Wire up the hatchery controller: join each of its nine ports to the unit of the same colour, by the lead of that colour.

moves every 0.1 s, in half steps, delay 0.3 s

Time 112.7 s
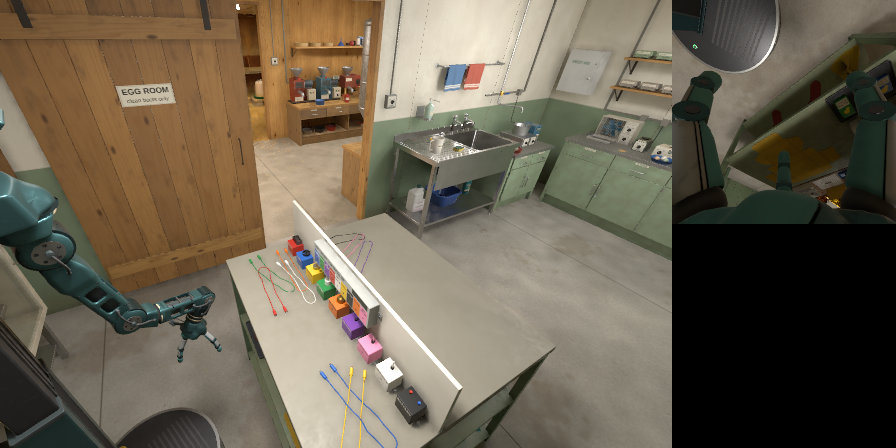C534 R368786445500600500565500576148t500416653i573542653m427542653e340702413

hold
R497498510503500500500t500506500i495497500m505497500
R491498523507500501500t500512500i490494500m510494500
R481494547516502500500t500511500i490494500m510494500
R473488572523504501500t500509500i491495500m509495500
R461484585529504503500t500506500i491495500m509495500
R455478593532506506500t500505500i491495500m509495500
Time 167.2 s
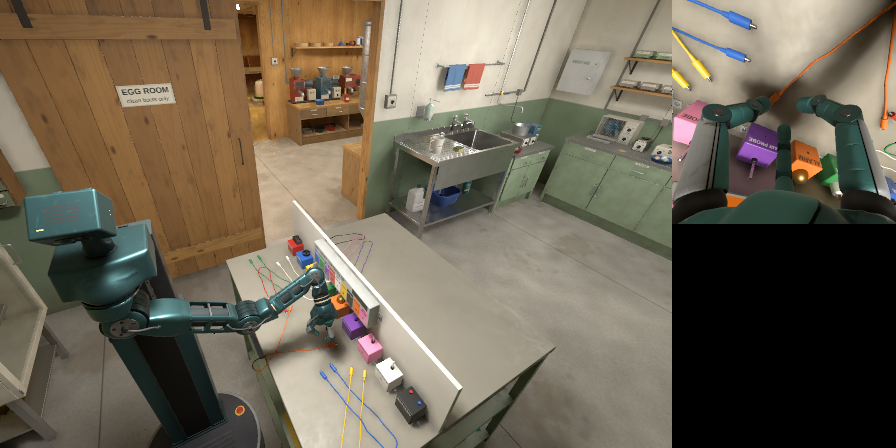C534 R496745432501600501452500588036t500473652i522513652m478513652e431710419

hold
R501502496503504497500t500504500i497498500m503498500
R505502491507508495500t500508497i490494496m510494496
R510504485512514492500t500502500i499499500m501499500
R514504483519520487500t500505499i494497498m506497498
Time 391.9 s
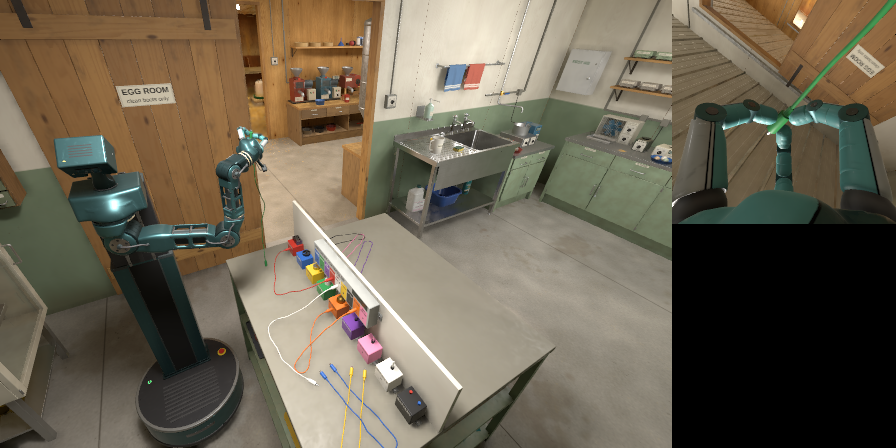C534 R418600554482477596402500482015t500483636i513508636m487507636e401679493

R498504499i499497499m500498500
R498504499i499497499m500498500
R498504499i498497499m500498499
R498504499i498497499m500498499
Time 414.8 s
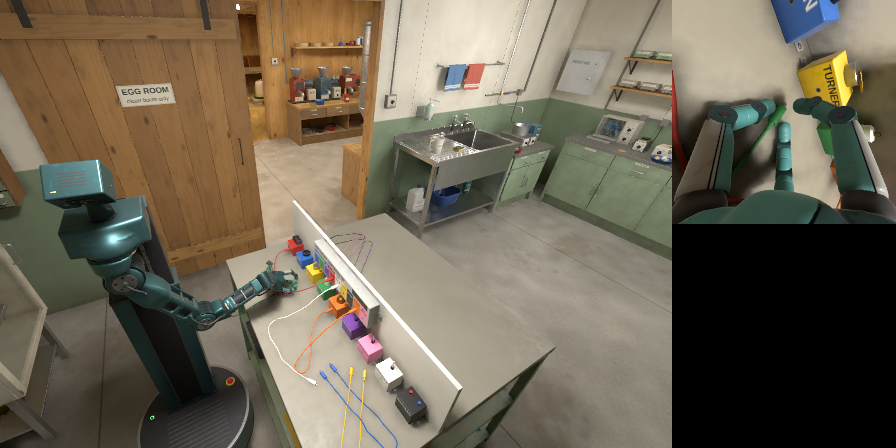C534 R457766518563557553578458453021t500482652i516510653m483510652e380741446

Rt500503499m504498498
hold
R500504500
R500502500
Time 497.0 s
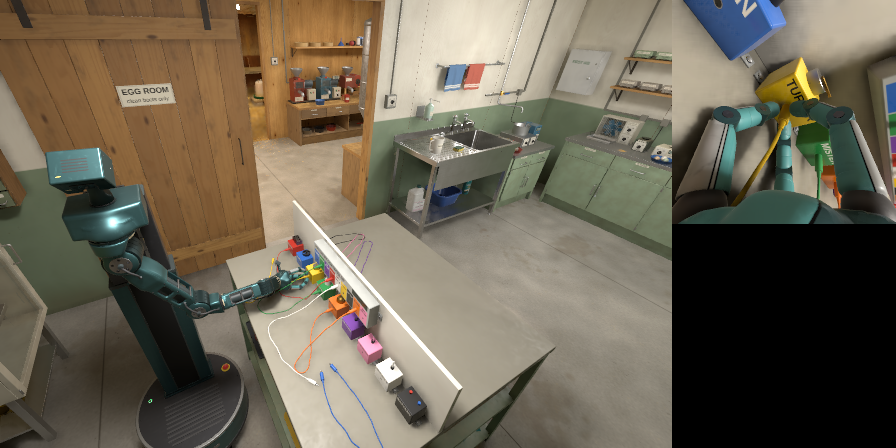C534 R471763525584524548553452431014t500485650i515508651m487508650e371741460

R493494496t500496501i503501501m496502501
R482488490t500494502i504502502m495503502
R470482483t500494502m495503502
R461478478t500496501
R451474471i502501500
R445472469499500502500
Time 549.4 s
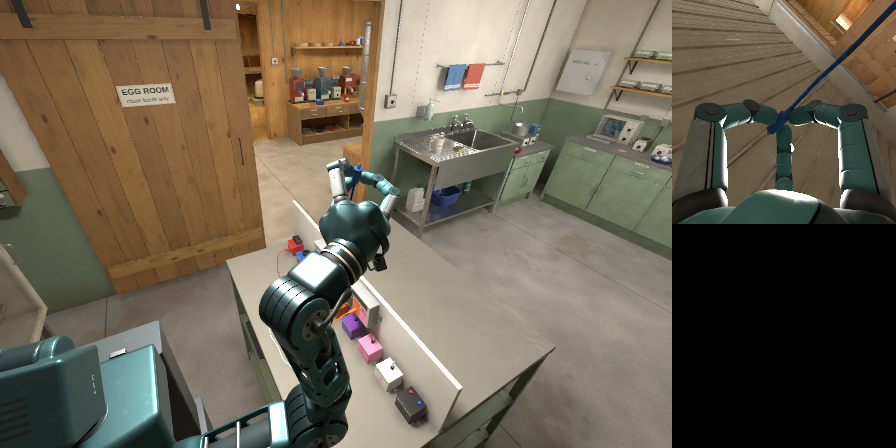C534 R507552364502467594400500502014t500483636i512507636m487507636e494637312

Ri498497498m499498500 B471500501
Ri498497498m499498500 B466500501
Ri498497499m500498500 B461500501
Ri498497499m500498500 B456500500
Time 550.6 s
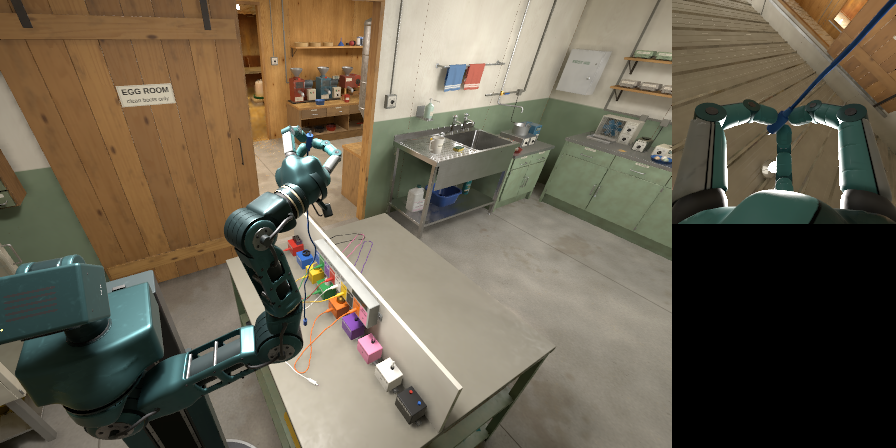C534 R483552409502467595400500502014t500483636i512507636m487507636e468637359

R497500503i498497498m500498499 B427500501
Ri498497498m500498499 B426500501
Ri498497498m499498500 B425500501
Ri498497498m499498500 B424500501
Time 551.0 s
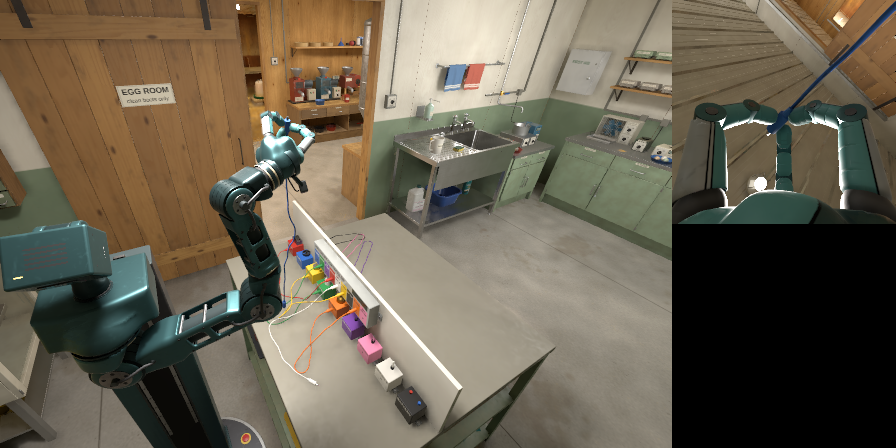C534 R468552435502467594400500502014t500483636i512507636m488507636e454637385

Ri498497499m500498500 B424500501
Ri498497498m500498499 B424500501
Ri498497498m500498499 B425500501
Rt500503499i498497498m500498500 B426500501
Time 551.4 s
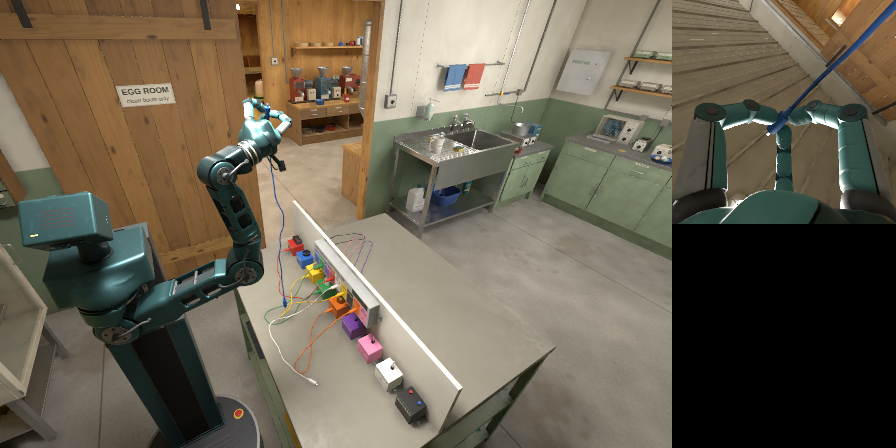C534 R453552463501467595400500501014t500483636i512507636m487507636e438637414

Ri498497499m500498500 B427500501
Ri498497498m500498499 B429500501
Rt500503498i498497498m500498499 B432500501
Ri498497498m500498499 B434500501
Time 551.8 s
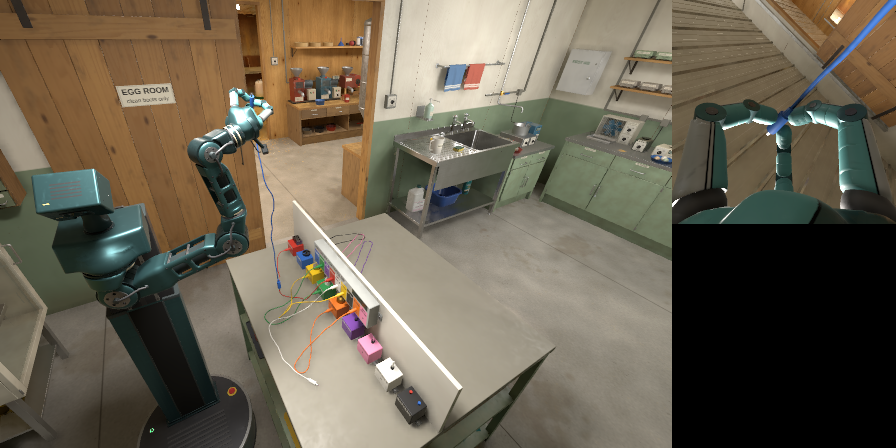C534 R437552491501467595400500501014t500483636i512507636m487507636e422637442

Ri498497498m499498500 B437500501
Ri498497498m500498500 B441500501
Ri498497498m500498500 B445500501
Ri498497498m500498499 B449500501
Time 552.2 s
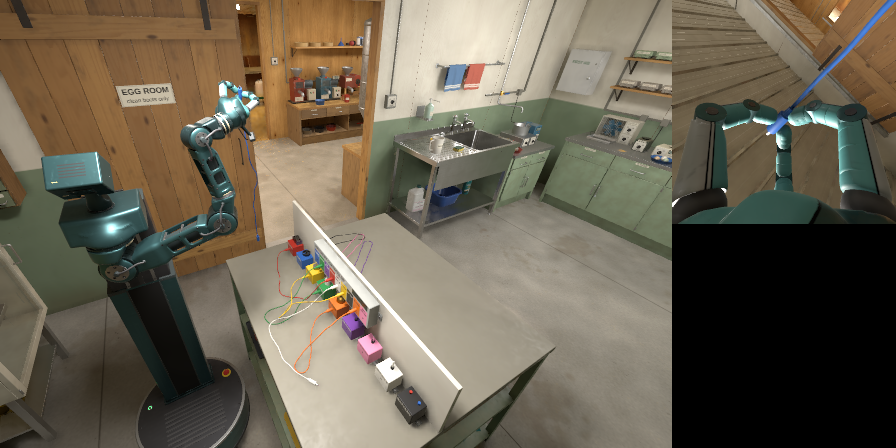C534 R422552517501467595400500501014t500483636i512507636m488507636e408637466

Ri498497498m500498499 B453500501
Ri498497498m500498499 B457500501
Ri498497498m499498499 B462500501
Ri498497498m499498500 B467500500
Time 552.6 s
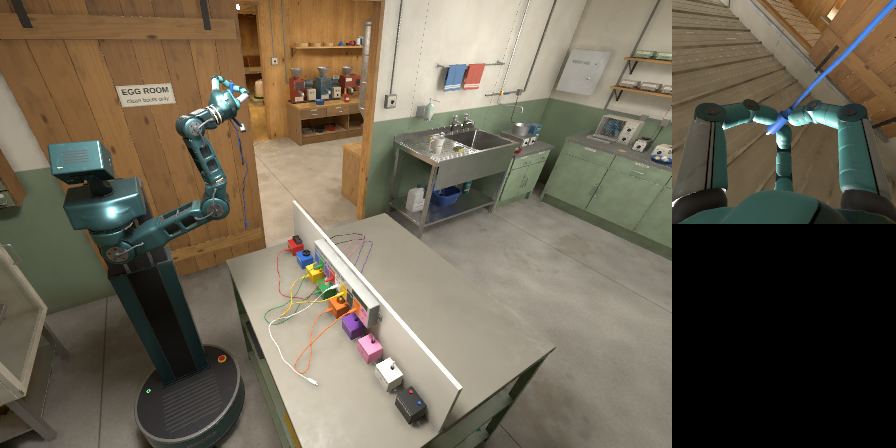C534 R411552537501467595400500501014t500483636i512507636m488507636e397637486

Ri498497498m500498500 B473500500
Ri498497498m500498500 B478500500
Ri499497498m500498499 B484500500
Ri499497498m500498499 B489500500
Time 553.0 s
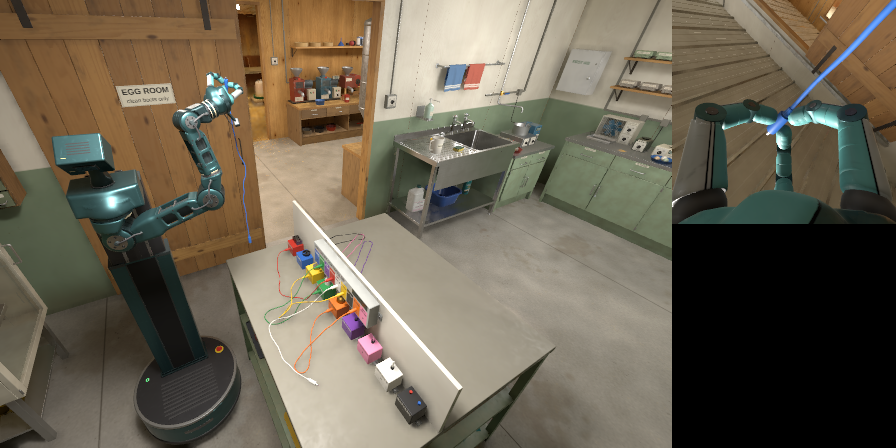C534 R403552550500468595400500500014t500483636i512507636m487507635e392637496

Ri498497498m500498499
Ri498497499m500498500
Ri498497499m500498500
Ri498497499m500498500
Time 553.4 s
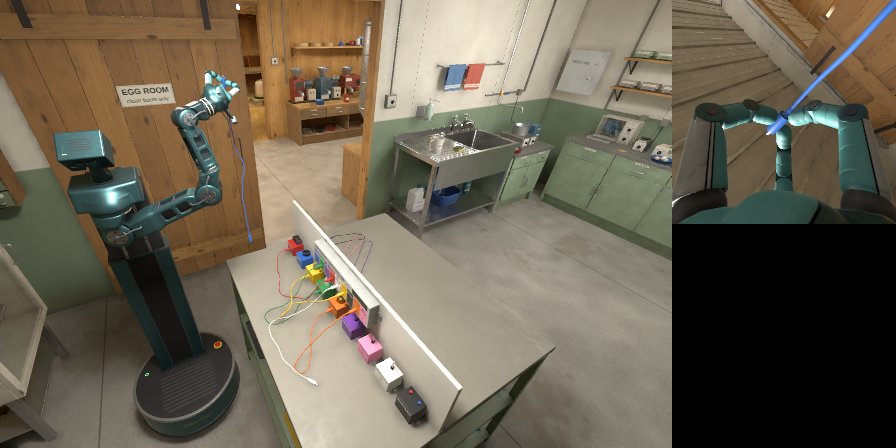C534 R400552557500467595400500500014t500483636i512507635m487507635e388637503

Ri498497498m500498499
Ri498497498m500498499
Ri498497498m500498499
Ri498497498m499498500
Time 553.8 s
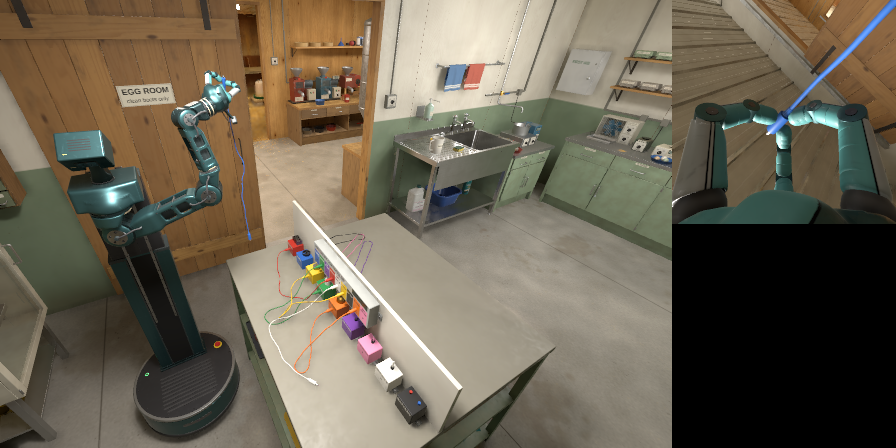C534 R400552556500467594400500500014t500483636i512507636m487507636e388637503

Ri498497498m499498500
Ri498497499m500498500
Ri499497499m500498500
Ri498497498m500498499
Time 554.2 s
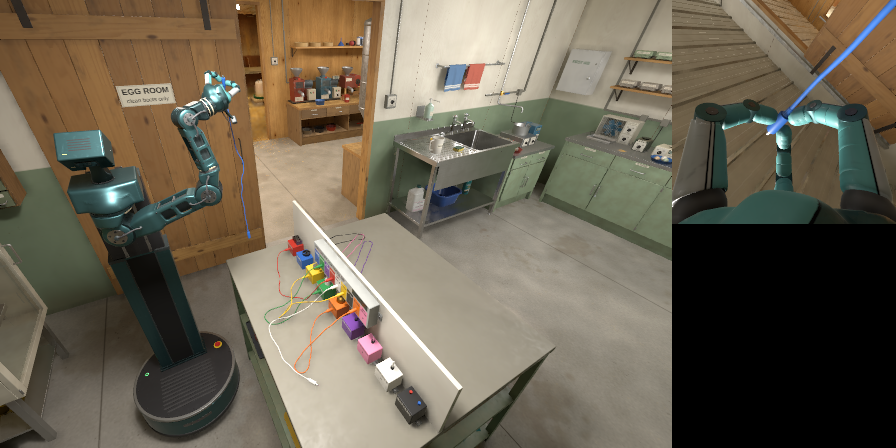C534 R400552556500467595400500500014t500483636i512507635m487507636e388637503

Ri498497498m500498499
Ri498497498m500498499
Ri498497499m500498500
Ri498497499m499498500
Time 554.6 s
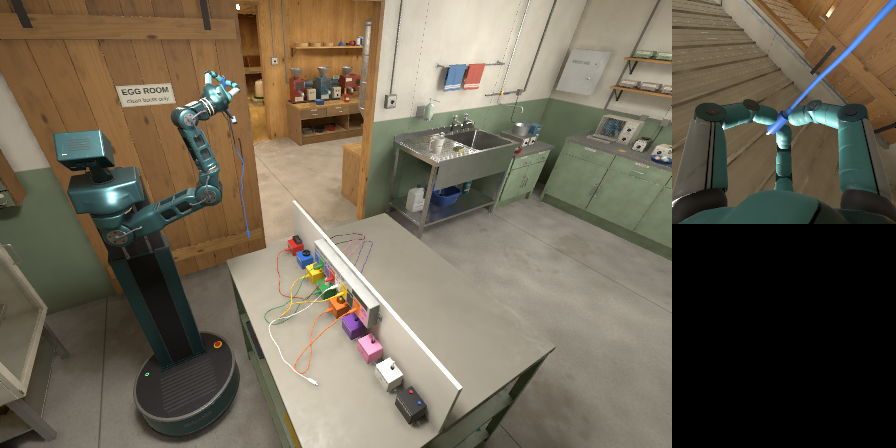C534 R400552556500467595400500500014t500483636i512507636m487507636e388637503

Ri498497498m500498500
R502504501i498497498m500498499
R510524501498496499500i498497498m500498499
R520550501496494499500i499497498m500498499
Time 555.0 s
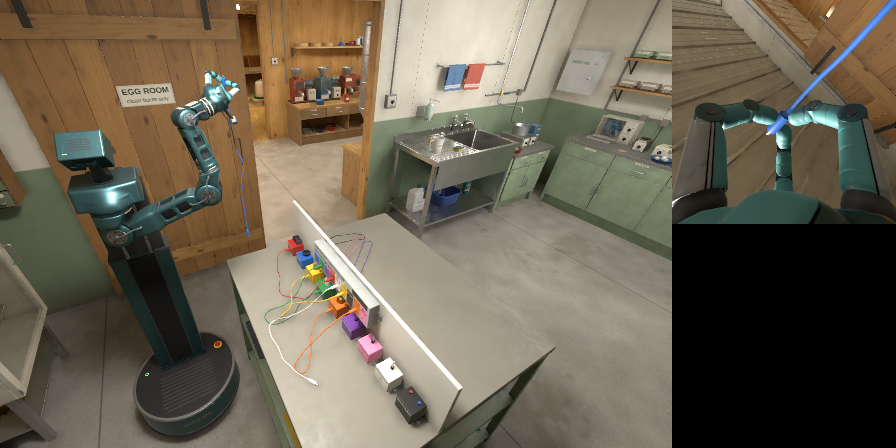C534 R400552556500467595400500500014t500483636i512507636m487507636e388637503

R533576502494490500500i498497498m500498500
R541592504494488500500i498497498m499498500
R544600506493486499500i498497499m500498500
R542602507491486498500i498497498m500498499
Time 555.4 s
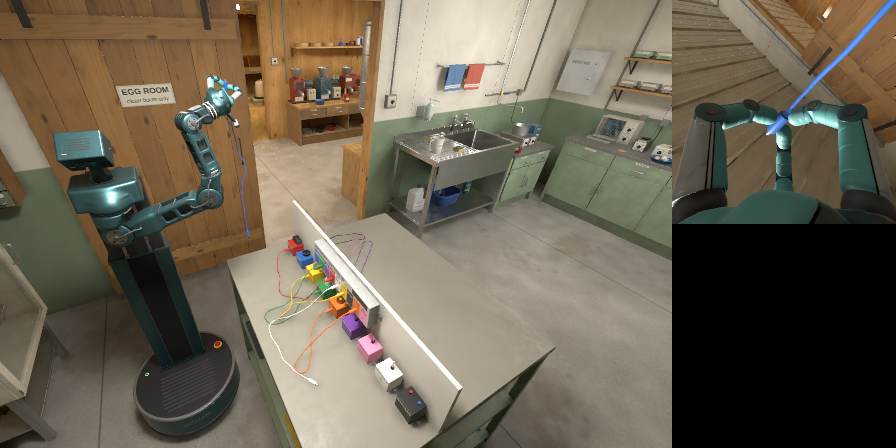C534 R402559556497469595400500497014t500483636i512507635m487507635e391645501

R539600504493486499500i498497498m500498499
R533592502493488499500i498497498m500498499
R520576501496492499500i498497499m499498500
R508560499497494500500i498497499m499498500
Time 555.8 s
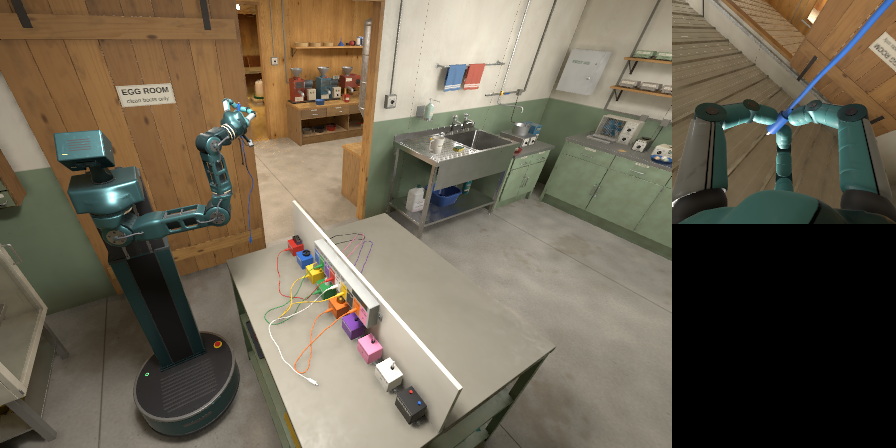C534 R410578558489474596401500489014t500483636i512507636m487507636e394659499

R500542497i498497498m500498500
R497526497i498497498m500498500
R496514499498500499500i498497498m500498500
R497508500i499497498m500498499
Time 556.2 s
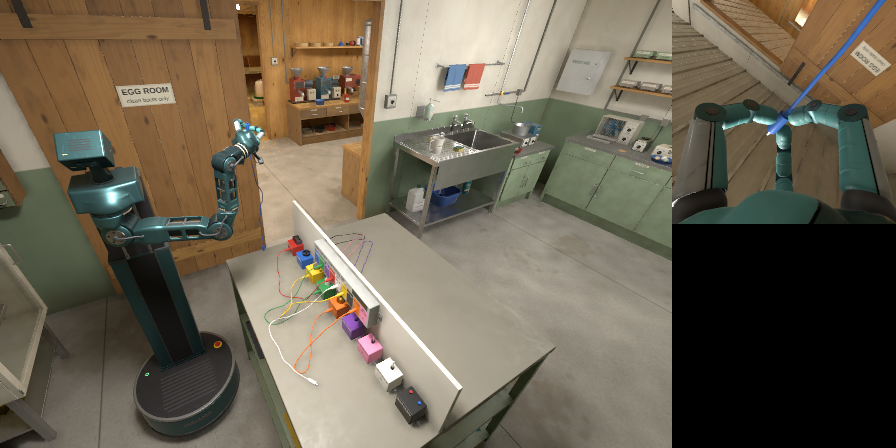C534 R415595558483476596402500482014t500483636i512507636m487507636e394673497

R498506499i499497498m500498499
R498506499i498497498m500498499
R498506499i498497499m499498500
R498504499i498497499m499498500
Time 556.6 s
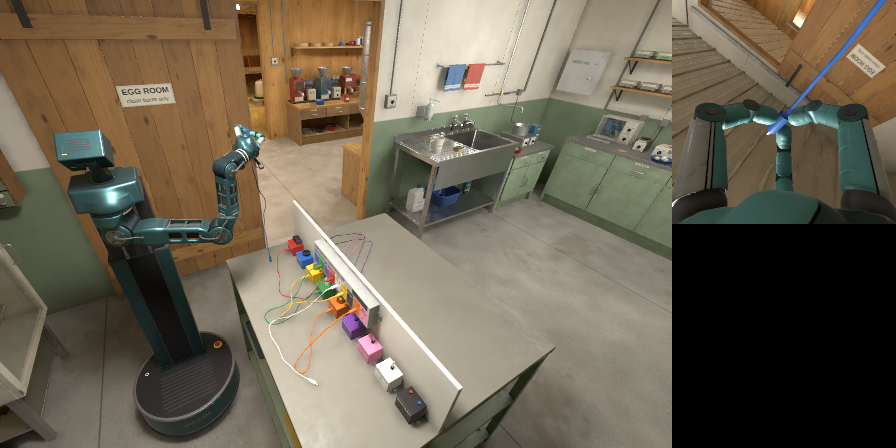C534 R415599558482477596402500482014t500483636i512507635m488507636e394677496

R498504499i498497499m500498500
R498504499i498497498m500498499
R498506499i498497498m500498499
R500506500i498497498m500498499
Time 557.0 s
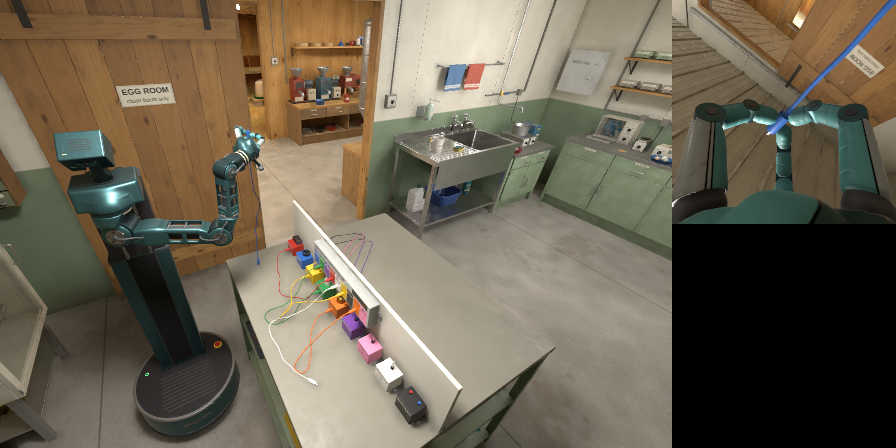C534 R415601557482477596402500482014t500483636i512507636m487507636e394678496

R500506500i498497498m499498500
R497504500i498497498m499498500
R497504500i498497498m500498500
R498504499i498497499m500498500
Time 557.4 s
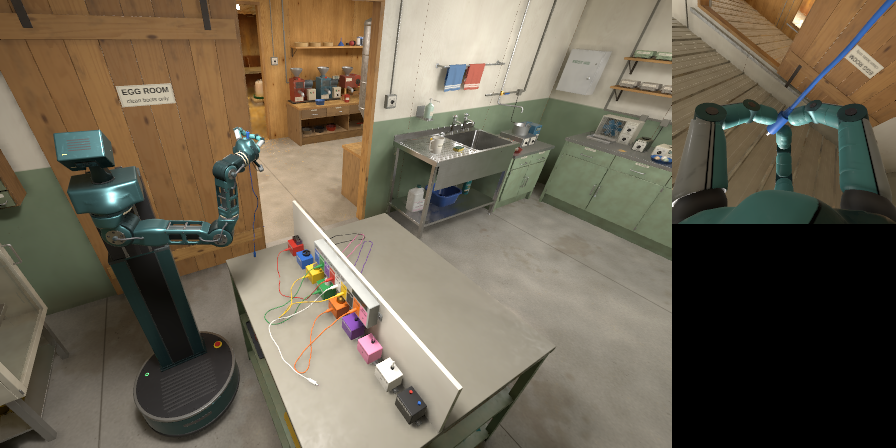C534 R414602557482477596402500482014t500483636i512507636m488507635e394679496

R498504499i499497499m500498500
R498504499i498497498m500498499
R498504499i498497498m500498499
R498506499i498497498m500498499
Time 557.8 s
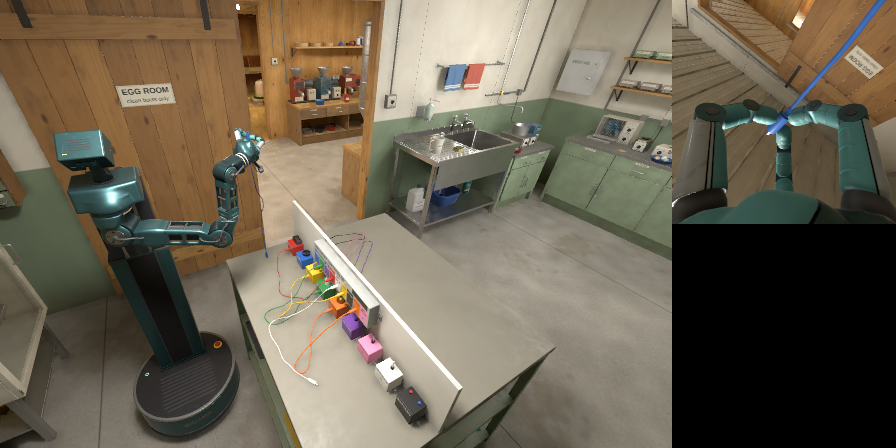C534 R414603557482477596402500482014t500483636i512507636m487507636e393681496

R498506499i498497498m499498500
R498506499i498497498m499498500
R498506499i498497498m500498500
R494508498i499497498m500498499
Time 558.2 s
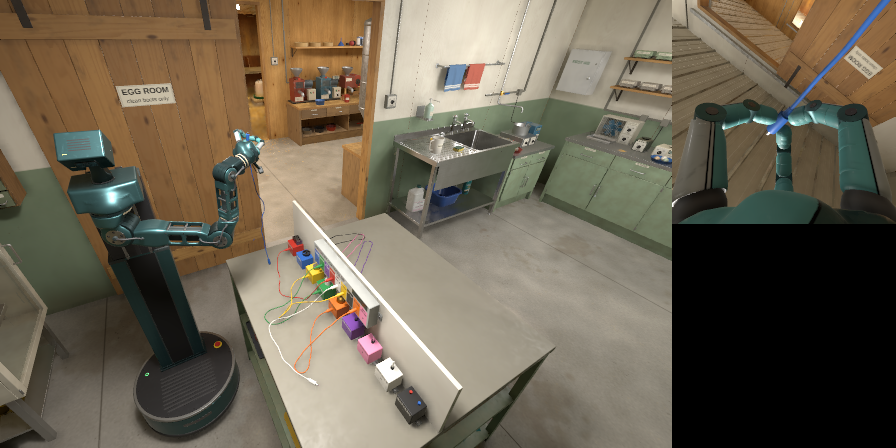C534 R414604557482477596402500482014t500483636i512507636m488507636e393682496

R484514491496496499500i499497498m500498499
R470524485491492498500i499497499m500498500
R457536476488490495500i498497499m499498500
R444546470485488495500i498497499m500498500
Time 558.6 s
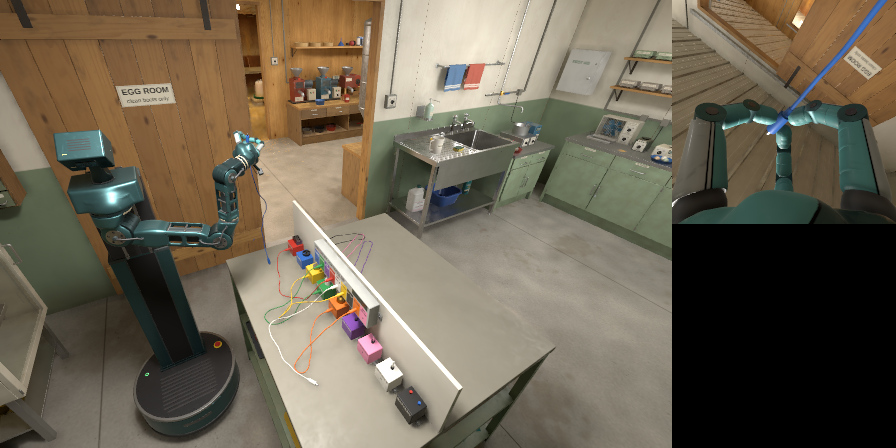C534 R413606557482478596402500481014t500483636i512507635m487507636e393684495

R436552467483486496500i498497498m500498499
R435554465481484494500t500504498i498497498m501497499
R434554467482482493500i497496498m501497499
R435554465482484493500i497496498m501497499
